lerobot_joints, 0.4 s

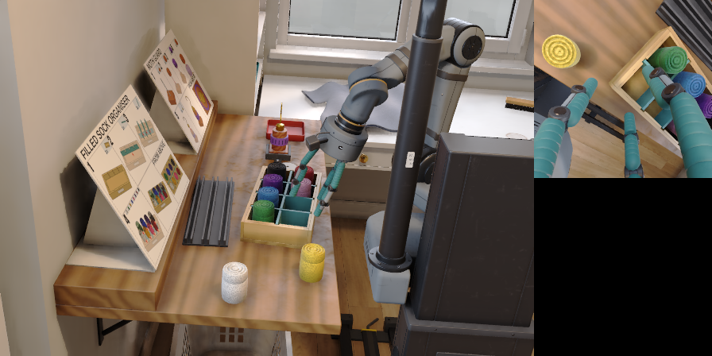R joints -30 -88 -16 135 -30 54 119, 132 328 144, 5 31 -95, 12 94 32, 71. Torso joints 684. Base. Camera -1170 422 839, 90 1 -45, 4 -100 6
{"j1.pos": -29.6, "j2.pos": -87.6, "j3.pos": -15.6, "j4.pos": 134.9, "j5.pos": -29.6, "j6.pos": 54.5, "j7.pos": 119.4, "grip.pos": 56, "t1.pos": 683.8, "forward.pos": 0.0, "left.pos": 0.0, "turn_left.pos": 0.0}

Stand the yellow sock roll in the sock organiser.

{"j1.pos": -19.8, "j2.pos": -111.8, "j3.pos": -2.8, "j4.pos": 124.6, "j5.pos": -28.6, "j6.pos": 52.0, "j7.pos": 121.5, "grip.pos": 56, "t1.pos": 683.6, "forward.pos": -0.2, "left.pos": 0.0, "turn_left.pos": 0.0}
